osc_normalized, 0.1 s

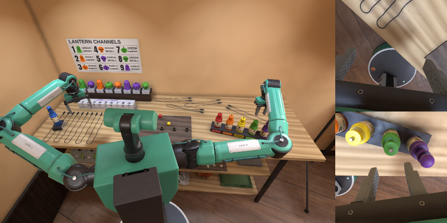R 300 -806 238, -1 -1 -100, -11 -99 1, 42. L 557 308 303, 0 0 -100, 29 -96 0, 110. Base. Camera -415 -48 1010, 74 -15 -65, -22 -97 -2

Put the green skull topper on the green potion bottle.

[0.069, 0.161, -0.020, 0.001, -0.001, 0.129, 0.23, 0.000, 0.000, 0.000, 0.000, 0.000, 0.000, -1.00, 0.000, 0.000, 0.000]
